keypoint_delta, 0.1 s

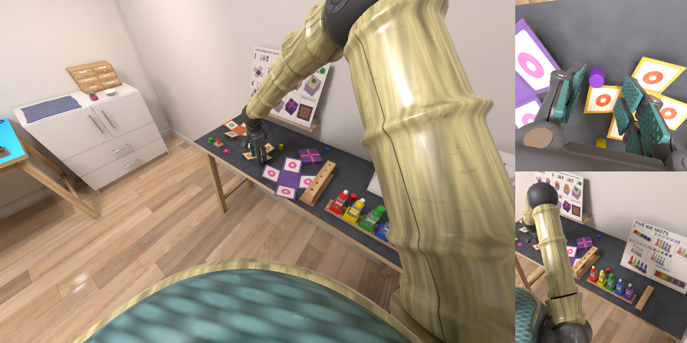R 7 567 643, 12 99 8, -49 -1 87, 49. Camera 623, 0 73 69, 100 0 0

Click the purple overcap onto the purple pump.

R500500499491500517509501484
